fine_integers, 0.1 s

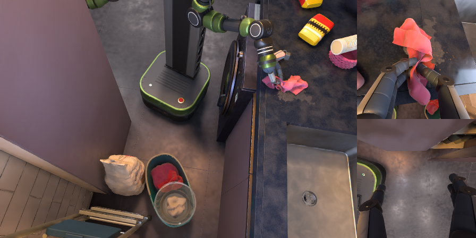R 338 -499 680, 15 -5 -99, 40 -91 11, 126, tips 0 -75 146, 12 74 147, -12 74 147. L 212 621 1004, -5 64 -76, 97 20 11, 0, tips 0 6 145, 12 -6 147, -12 -6 147. Camera 948 514 1920, -36 -18 -92, -49 87 2
33782,-49888,68007,29857,6328,2008,12610,0,-7484,14559,1152,7362,14675,-1151,7362,14675,21234,62055,100422,-15932,-20334,-7009,0,0,640,14544,1152,-592,14744,-1151,-629,14749

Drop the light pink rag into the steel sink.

33807,-49860,68010,29847,6331,2014,12610,0,-7483,14560,1152,7360,14675,-1152,7360,14675,24218,62226,100136,-17095,-19603,-7383,0,0,-2168,12769,1152,1791,13462,-1151,1777,13396
